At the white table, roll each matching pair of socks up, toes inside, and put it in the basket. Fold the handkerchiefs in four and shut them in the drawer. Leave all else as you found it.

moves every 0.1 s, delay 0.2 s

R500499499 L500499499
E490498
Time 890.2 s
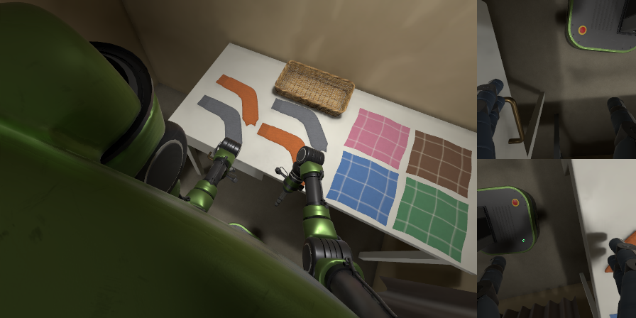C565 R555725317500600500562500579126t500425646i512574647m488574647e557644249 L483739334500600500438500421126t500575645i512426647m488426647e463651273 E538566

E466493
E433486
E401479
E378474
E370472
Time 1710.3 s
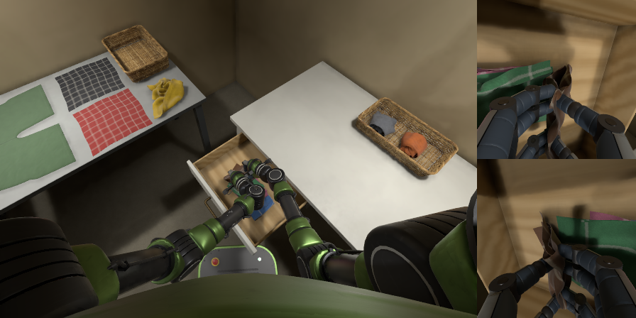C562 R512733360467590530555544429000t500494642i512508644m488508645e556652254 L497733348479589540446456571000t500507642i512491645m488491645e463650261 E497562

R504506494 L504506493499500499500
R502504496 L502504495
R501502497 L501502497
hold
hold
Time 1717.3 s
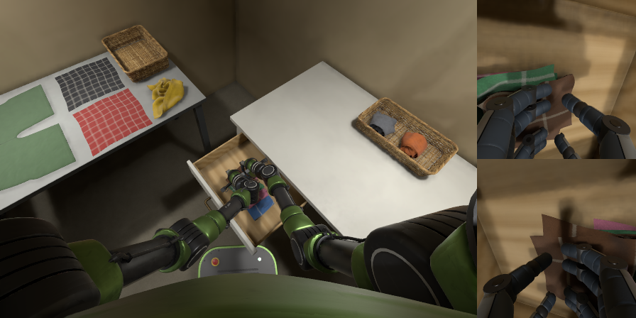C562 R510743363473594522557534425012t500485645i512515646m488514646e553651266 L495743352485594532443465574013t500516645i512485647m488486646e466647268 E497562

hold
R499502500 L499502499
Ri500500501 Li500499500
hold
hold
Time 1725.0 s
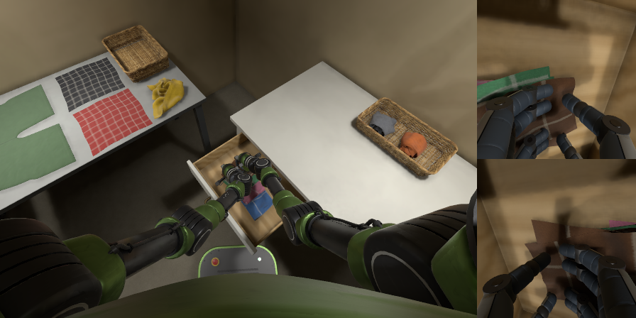C562 R503746373473594522557534425011t500484646i512512645m488513646e547647282 L488746361485594532443465574011t500516645i512487645m488487646e468644277 E497562

R495501505i500506503 L494502505i500496502m500496501
R493501507m500503501 L492502507i500495503
R493501508i500507503m500503501 L491502509m500496501
R492501508 L491502509i500494503m500496501
R492502509i500507503m500503501 L491502509
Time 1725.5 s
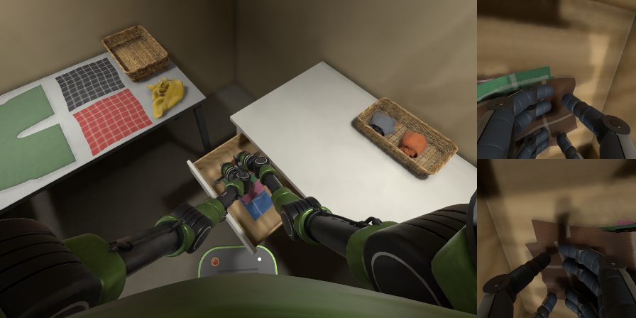C562 R502746375473594522557534425012t500484646i512513646m488514646e546646285 L487746363485594532443466574012t500516645i512487646m488486646e468644278 E497562

R492502508i500507503 L490503508m500496501
R492502508i500508503 L491503508i500493502
R493502507 L491502508i500493503
R494502506 L492502507m500497502
R496502504i500508503 L493503505i500493503
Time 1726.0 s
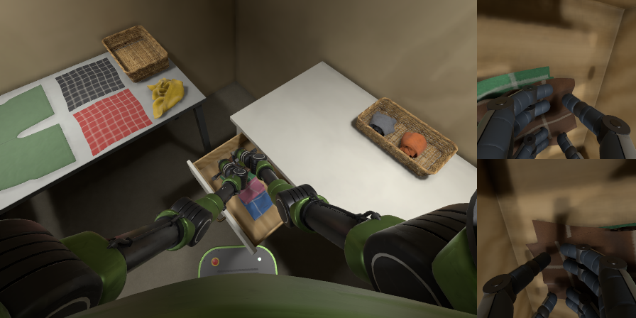C562 R498746380473594522557534425013t500484646i512513646m488515646e543641293 L483746368485594532443466574013t500516645i512487646m488485646e469642282 E497562

R497502502i500509503
L497503501i500493503
hold
Ri500509504 L497503499
Li500492503
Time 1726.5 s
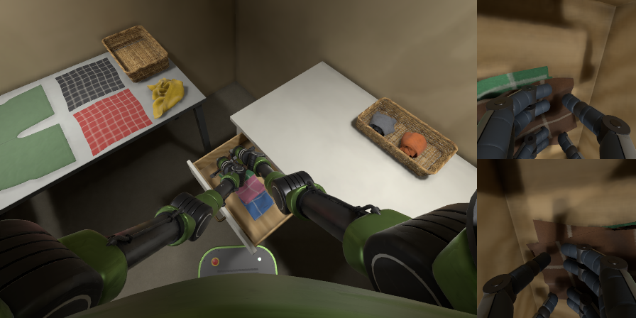C562 R496746382474594522557534425013t500484646i512514646m488516647e540637301 L482746370485594532443466574013t500516645i512486646m488485647e469641285 E497562

Rm500501501
R500502497i500510504
hold
hold
hold
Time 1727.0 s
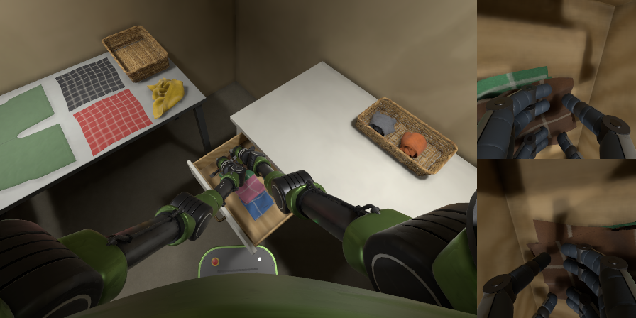C562 R496746383474594522557534425013t500484646i512514646m488515647e540637301 L482746371485594532443466574013t500516645i512485647m488485647e469641285 E497562

R500502497i500510504 L498503498
R500501497 L498502498i500492503m500498500
R500498497500499501500 L498499498
R500494496i500510504 L498495498
R500490496 L499490498
R501485496m500499499 L499485497m500501500
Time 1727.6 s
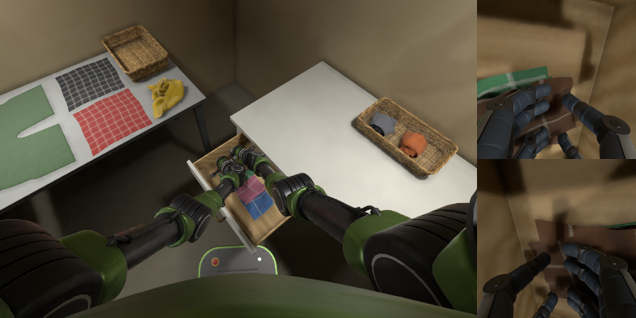C562 R496745382473594522557534425015t500484646i512516647m488516647e540638299 L482745370485594532443466575015t500516645i512484647m488484647e468641284 E497562

R502481496i500505501 L501481497i500497500m500502500
R503478495500500500500i500497498 L501480496500500499500i500504498
R504478493499500499500i500493497 L504479493499500499500i500506498
R506477490498500498500t500497500i500495497m500502500 L506479490497500498500t500503500i500503498m500498500
R509477486496500497500 L509477486496500497500i500501499
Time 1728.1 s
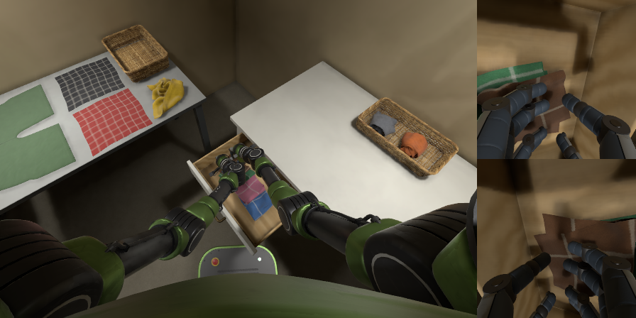C562 R497738380473594522557534425017t500484646i512522649m488515646e545644287 L482738369486594532443466575016t500516645i512480648m488485647e464645275 E497562

R511476483495501496500m500502500 L511476483495500496500
R513476481495501496500 L512476481495500496500
R513475480495501496500t500497500i500503500m500504500 L513475480495501496500t500504500i500497500m500496500
R514475480494500496500t500497500 L513475480495500496500
R514475480494500495500 L514475480494500496500
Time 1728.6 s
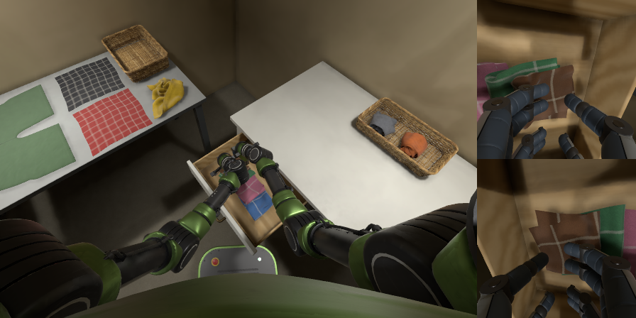C562 R502728374478596516559526423019t500481646i512518647m488517646e549649275 L486728362490596525441474577019t500519645i512482647m488483647e460649266 E497562

R514474480494500495500 L514474481494500496500t500501500
R514473480495500496500 L514474481495500496500
R514473480495500496500 L514474481495500496500
R514475481495500496500t500496500i500504500m500504500 L513475481495500496500t500504500i500496500m500496500
R512478484496500497500 L511478483496500497500i500495500
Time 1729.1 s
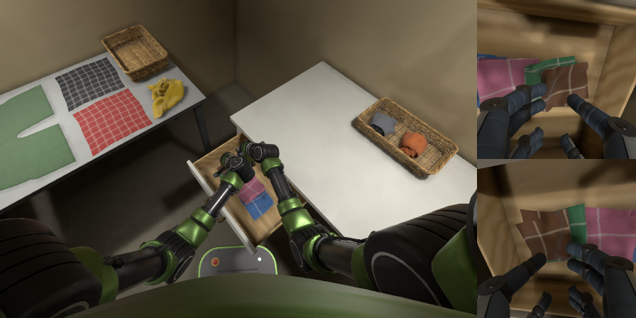C562 R508716365484598508560516421025t500478646i512521647m488521647e552651265 L493716353497598518440484578025t500522645i512480647m488479647e457651260 E497562

R509483487496500498500t500496500i500504500m500504500 L509482487497500498500
R506489492 L506489491498500498500
R503494496498500499500 L503494495
R501497498
hold
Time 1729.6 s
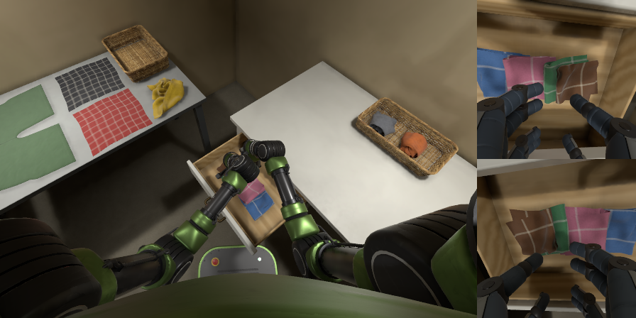C562 R513708359488599503560510421033t500474646i512525647m488525647e554652261 L497708347501599512440490579034t500526645i512475647m488475647e456651258 E497562

L500499499
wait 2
R501499499 L499499499
R504498498501499499500 L498499498499498499500
R510496497501499498500 L494500493499495497500
R517494495502498496500 L489500489499492494500t500499500i500501500m500501500
R526492493502498494500 L483500483498488492500
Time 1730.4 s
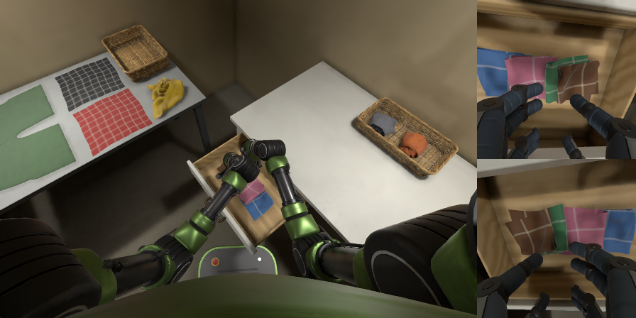C562 R513708359488599502560509421034t500474646i512525647m488525647e554652260 L497708347501599512439491579034t500526645i512475647m488475647e456651257 E497562

R533490491502497493500 L480499480498485489500
R538488491503496492500 L478500477497483488500i500501500
R540487491503496492500 L477501476497482487500t500499500i500501500m500502500
R540487491503496492500 L476501476497481487500m500501500
R540487491503497491500 L476500476497481487500i500501500m500501500
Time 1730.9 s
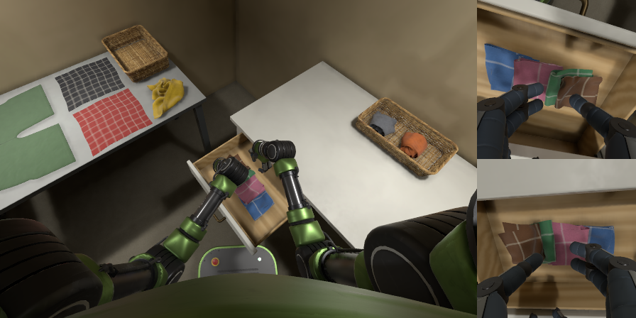C562 R526704356497600505564506424034t500474646i512525647m488525647e556652255 L491708340513599510425503566032t500525645i512476647m488476647e450652250 E497562

R540487491503496491500 L476500476497482487500
R540487490503496491500 L477500476497482488500m500501500
R540487491502496491500 L477501475497482488500t500499500i500501500
R541488490502497491500 L477501475497482488500
R541489491503497492500 L478503476497482487500
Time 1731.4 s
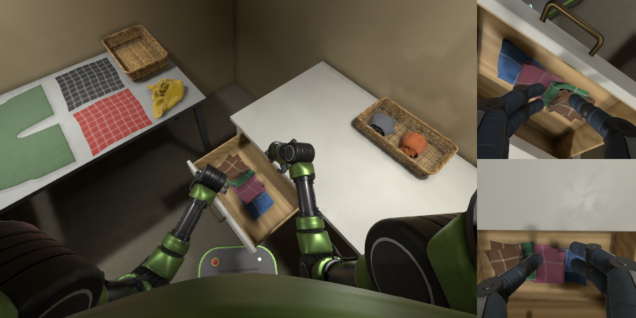C562 R544698353509599510569501428034t500474646i512525647m488525647e557652248 L480708330530595512412522541030t500524645i512477647m488477647e443652237 E497562

R540490491503496492500 L480504478497481487500
R540492491503496491500 L482506479497481487500
R540493490503496491500 L483508480498482487500
R541494490503497491500 L484509480498482488500
R541494490503497491500 L484510480497482488500
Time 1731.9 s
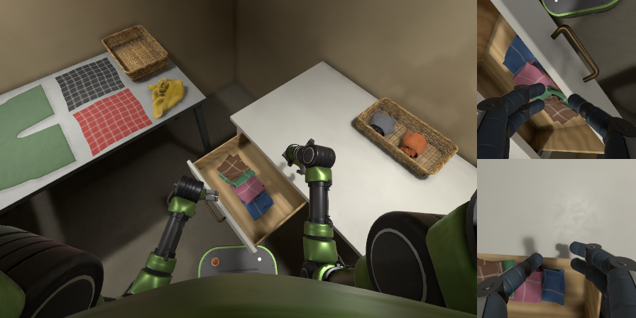C562 R563694349521597515573495432034t500474646i512525647m488525647e556652244 L471710320544588518410542513028t500523645i512478647m488478647e441650224 E497562

R541494491503497491500 L484510480497481487500
R540494491503496491500 L485511480497481487500
R540494490502496492500 L486513481497482487500
R540494490502496492500 L488516483497482488500
R540494491503497491500 L492522486497482488500
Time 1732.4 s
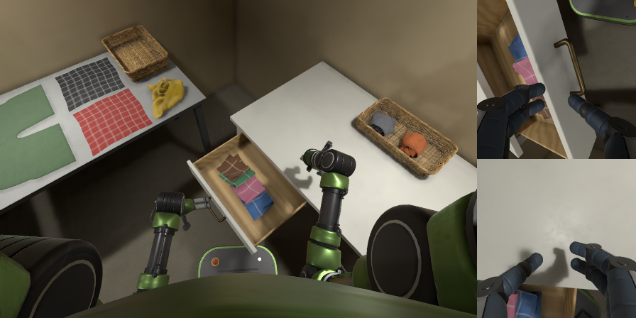C562 R582691345532592521576488436034t500474646i512525647m488525647e554652240 L464714311554579529421559486028t500523645i512478647m488478647e445646212 E497562

R538495492503497491500 L497528490498482488500
R533496493502497493500 L500530493498485489500
R527497494502498494500 L502527496498488492500
R517498496501499496500 L502519499499492495500
R509498497 L502511500
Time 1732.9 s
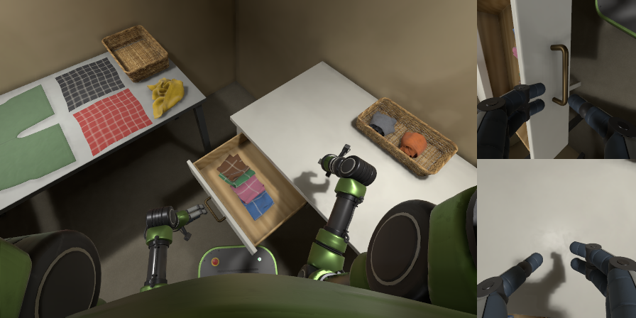C562 R599689342542587527577482439034t500474646i512525647m488525647e551652240 L461724306559569542440572464028t500523645i512478647m488478647e453645209 E497562

L500505500500498499500
R501499499 L500501499
hold
hold
hold
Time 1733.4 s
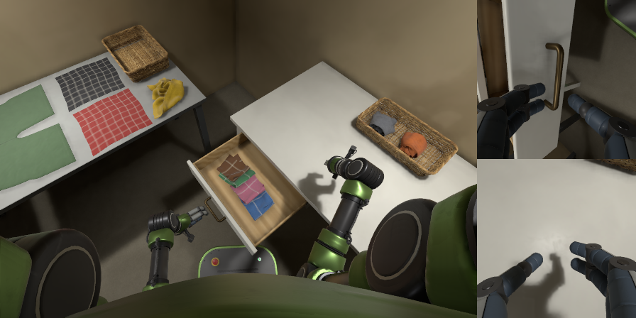C562 R604688341545585528577479440034t500474646i512525647m488525647e551652241 L462730306559567546447574459028t500523645i512478647m488478647e453645210 E497562

L500500500
L501501500
L503503502
L505506503
L508509505
L510511507
L512512509
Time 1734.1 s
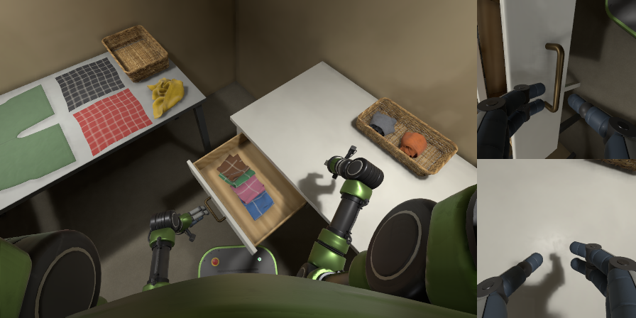C562 R604688341545585528577479440034t500474646i512525647m488525647e551652241 L463731307559567545447574459028t500523645i512478647m488478647e452645210 E497562

L513514508
L513514509
L512513508
L510511507
L508508505
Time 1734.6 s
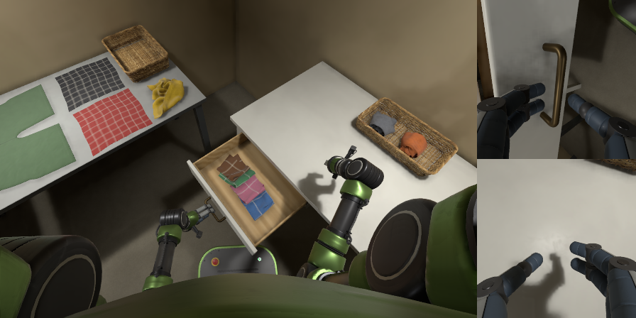C562 R604688341545585528577479440034t500474646i512525647m488525647e551652241 L469737311559567545447574459028t500523645i512478647m488478647e447647215 E497562

L505505502
L502502501
hold
L500500500
Lt500496500i500505500m500505500
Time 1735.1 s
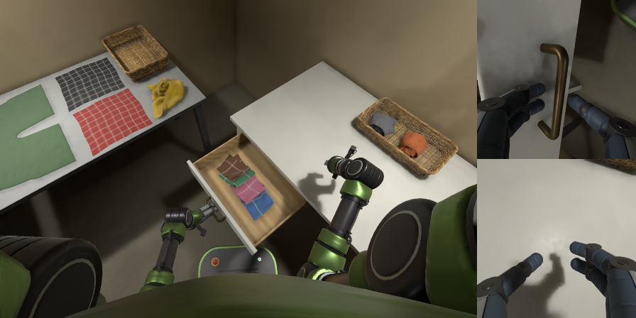C562 R604688341545585528577479440034t500474646i512525647m488525647e551652241 L471740313559567546447574459028t500523645i512478647m488478647e445648218 E497562

Lt500495500m500506500
Li500505500m500506500
Lt500495500i500505500m500506500
Lt500495500i500505500m500506500
Lt500495500i500505500m500506500
Lt500495500i500506500m500506500
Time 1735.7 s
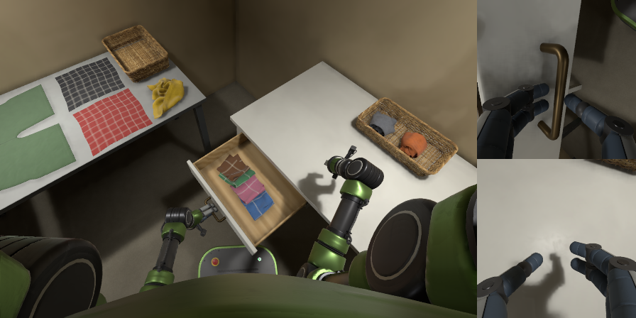C562 R604688341545585528577479440034t500474646i512525647m488525647e551652241 L471740313559567545447574459017t500518645i512483647m488484647e445649219 E497562

Lt500501500i500506500m500506500
Lt500501500i500506500m500506500
Li500506500m500502500
Lt500494498i500504498m500505497
Lt500482492i500512494m500514493
